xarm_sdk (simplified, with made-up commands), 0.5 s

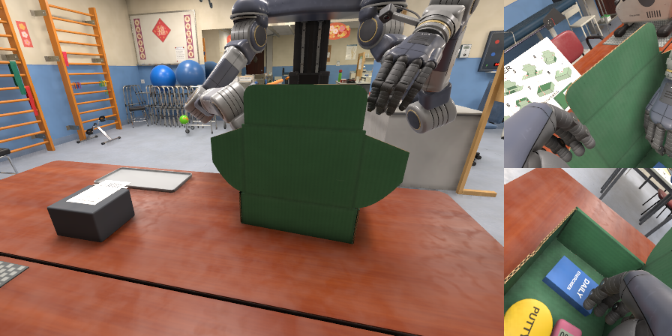R 498 -33 781, 0 0 -100, 8 100 0, 67, tips 15 5 125, 21 87 126, 4 87 125, -13 85 121, -28 85 109. L 490 151 985, 1 -26 -96, -88 45 -13, 45, tips 15 -17 125, 21 -77 125, 4 -77 125, -13 -77 122, -28 -79 110. Base. Camera 1011 24 1052, -90 -22 -38, -24 97 -2
right.set_servo_cartesian([498.2, -33.3, 780.9, -179.9, 0.3, 175.2])
right.set_gripper_position(593)
right.move_thumb(14.8, 5.2, 124.6)
right.move_index(21.0, 86.9, 125.8)
right.move_middle(3.9, 87.4, 125.5)
right.move_ring(-12.6, 84.6, 121.4)
right.move_little(-28.1, 85.3, 109.1)
left.set_servo_cartesian([489.6, 151.0, 984.5, -172.4, -13.2, -119.0])
left.set_gripper_position(395)
left.move_thumb(15.2, -17.1, 124.6)
left.move_index(20.9, -76.7, 125.4)
left.move_middle(4.5, -76.7, 125.2)
left.move_ring(-12.6, -77.4, 121.5)
left.move_little(-27.7, -78.8, 109.5)
base.move(0.0, 0.0, 0.0)

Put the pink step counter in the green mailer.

right.set_servo_cartesian([495.0, -54.4, 862.2, -184.1, -4.8, 164.5])
right.set_gripper_position(667)
right.move_thumb(14.8, 0.9, 124.5)
right.move_index(20.9, 91.8, 125.7)
right.move_middle(3.9, 92.3, 125.4)
right.move_ring(-12.6, 92.1, 121.2)
right.move_little(-27.8, 93.2, 108.3)
left.set_servo_cartesian([534.3, 100.9, 1060.5, -178.2, -23.3, -99.1])
left.set_gripper_position(400)
left.move_thumb(14.8, -17.5, 123.8)
left.move_index(20.9, -77.2, 125.4)
left.move_middle(4.5, -76.8, 125.2)
left.move_ring(-12.6, -77.9, 121.5)
left.move_little(-27.8, -78.1, 109.5)
base.move(0.0, -0.1, 0.0)
